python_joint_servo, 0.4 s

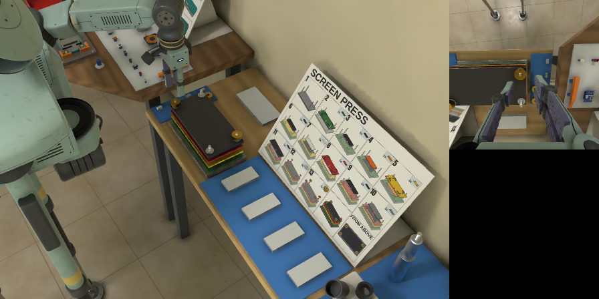R joints -89 103 69 124 67 100 143, 558 153 146, 0 0 -100, 2 100 0, 38. Torso joints 530. Camera 154 -799 1099, 32 55 -77, 86 -51 -1
arm.servo_j([-1.562, 1.802, 1.203, 2.156, 1.170, 1.738, 2.494])
arm.gripper.move(0.038)
torso.move(0.530)

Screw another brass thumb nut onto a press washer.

arm.servo_j([-1.544, 1.909, 1.310, 2.042, 1.148, 1.636, 1.815])
